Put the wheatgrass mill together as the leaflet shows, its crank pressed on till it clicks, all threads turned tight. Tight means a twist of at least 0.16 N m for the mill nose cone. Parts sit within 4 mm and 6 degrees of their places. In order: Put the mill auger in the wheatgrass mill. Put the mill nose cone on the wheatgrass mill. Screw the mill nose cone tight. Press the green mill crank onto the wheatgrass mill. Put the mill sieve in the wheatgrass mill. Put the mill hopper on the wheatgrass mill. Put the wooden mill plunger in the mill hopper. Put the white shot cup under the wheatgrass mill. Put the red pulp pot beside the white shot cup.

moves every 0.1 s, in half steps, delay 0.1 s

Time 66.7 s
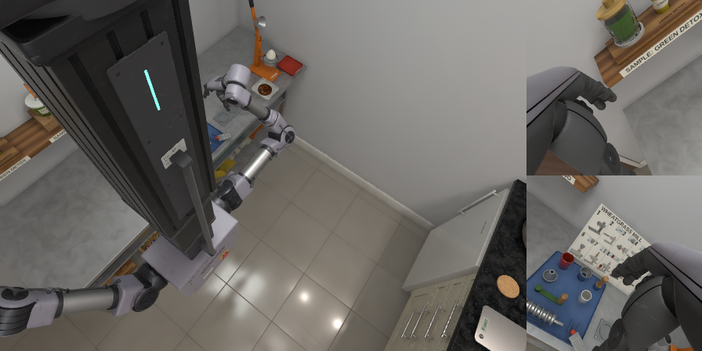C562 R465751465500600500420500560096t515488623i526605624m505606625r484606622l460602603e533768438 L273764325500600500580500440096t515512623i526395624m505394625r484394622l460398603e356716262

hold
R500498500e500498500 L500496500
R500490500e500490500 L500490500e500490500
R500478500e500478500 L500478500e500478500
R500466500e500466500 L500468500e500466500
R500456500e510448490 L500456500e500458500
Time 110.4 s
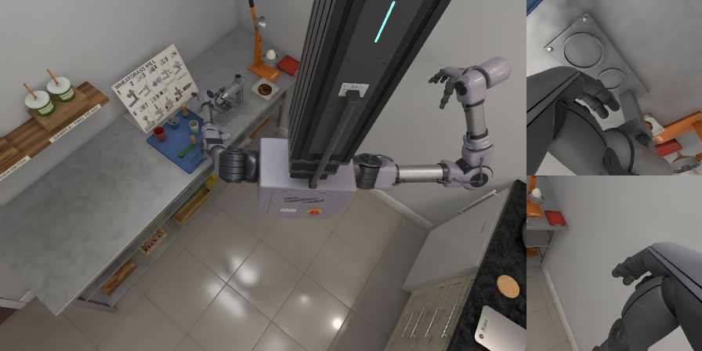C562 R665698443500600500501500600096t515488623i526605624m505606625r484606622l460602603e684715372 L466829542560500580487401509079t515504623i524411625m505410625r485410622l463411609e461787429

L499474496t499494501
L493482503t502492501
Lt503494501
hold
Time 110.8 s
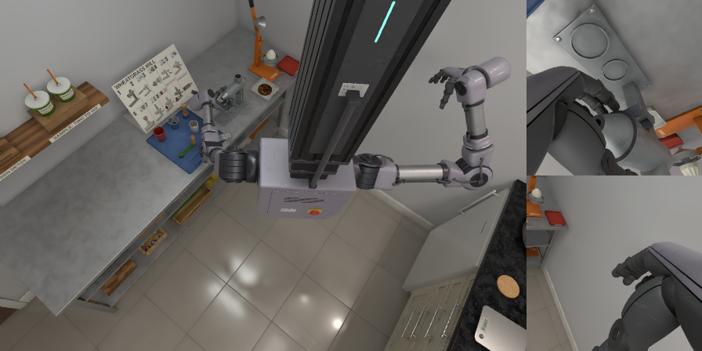C562 R665698443500600500501500600096t515488623i526605624m505606625r484606622l460602603e684715372 L466825541561500580486402510072t514497624i524411625m505410625r485410622l463411609e460789426

L500500500
hold
hold
L502500500
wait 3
Lt500498500i500503500m500502500r500502500l500502500
Lt500495500i499506500m500505500r500505500l501504500
Lt500495500m500505500l501504500
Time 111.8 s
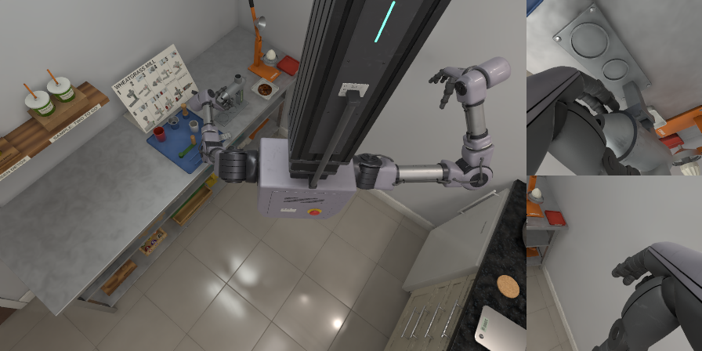C562 R665698443500600500501500600096t515488623i526605624m505606625r484606622l460602603e684715372 L467825541561500580486402510068t515495624i524412625m505411625r486412622l464414610e461789426

Lt500495500i499505500m500505500r500505500l500500499
Lt500495500i500505500m500505500r500505500l500498498
Lt500495500i500505500m500505500r500505500
Lt500496500i500501500m500505500r500505500
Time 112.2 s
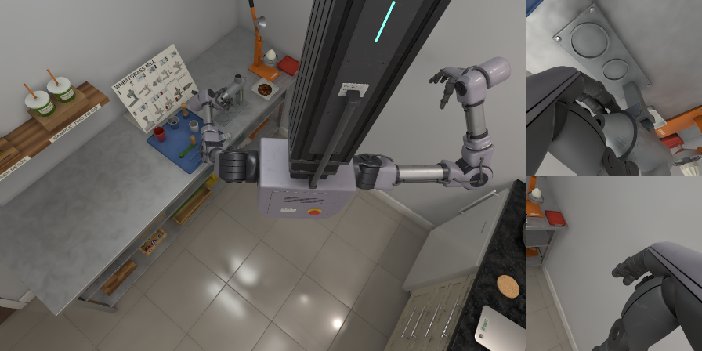C562 R665698443500600500501500600096t515488623i526605624m505606625r484606622l460602603e684715372 L467825541561500580486402510055t515489624i524419625m505418625r486418622l465418611e461789426

Lt501490500i500505500m500503500r500505500l500502499
Lt502470494i499515498m500507498l501506500
Lt504453485i498525495m500513497l501506500
L502500500502500502500t505451481i498528493m500515496
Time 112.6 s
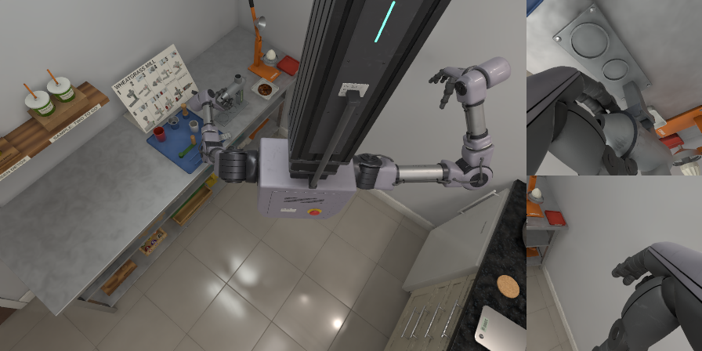C562 R665698443500600500501500600096t515488623i526605624m505606625r484606622l460602603e684715372 L467825541561500580486401510051t515485624i524420625m505419625r487424622l465421609e460789427

L502502498509500514500t505450480i497531492m500519495r500501500l500502500
L502502498519500525500r500503500l501503500
L502502498524500530500
L502502498524500530500
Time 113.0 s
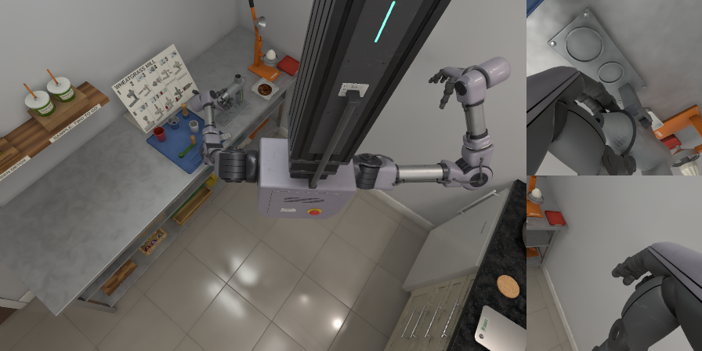C562 R665698443500600500501500600096t515488623i526605624m505606625r484606622l460602603e684715372 L467824541561500580497400502050t515484624i524420625m505419625r487426622l466425609e462792423

L502502500517500524500
L500502500513498517500
L500502500510498512500
L500502500510500512500
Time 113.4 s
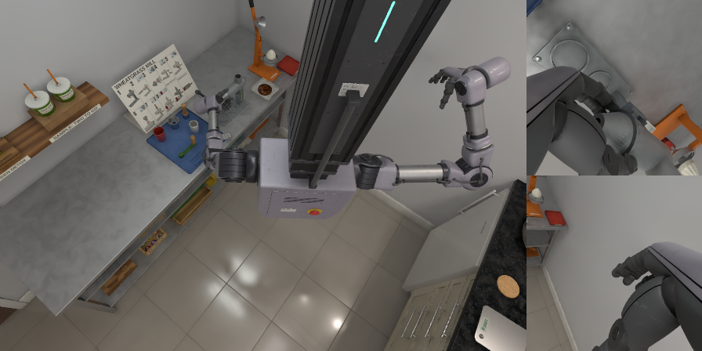C562 R665698443500600500501500600096t515488623i526605624m505606625r484606622l460602603e684715372 L467824541560499580511401491050t518484625i524420625m505419625r487427622l466426609e465795420

L500500500498500498500
hold
Lt500451480
L500500500
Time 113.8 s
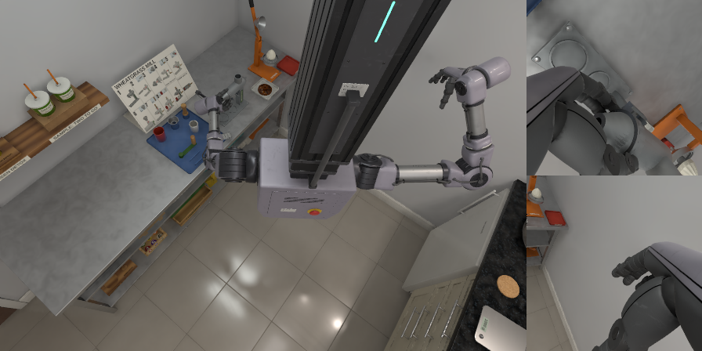C562 R665698443500600500501500600096t515488623i526605624m505606625r484606622l460602603e684715372 L467824541560499580509401492050t517484625i524419625m505419625r487427622l466426609e464795420

hold
Lt500471493i499518497m500510498
Lt500497500i500502500m500501500
Lt500501500i500499500m500499500r500499500l500499500
hold
Lt499500500i500499500m500499500r500498500l500498500
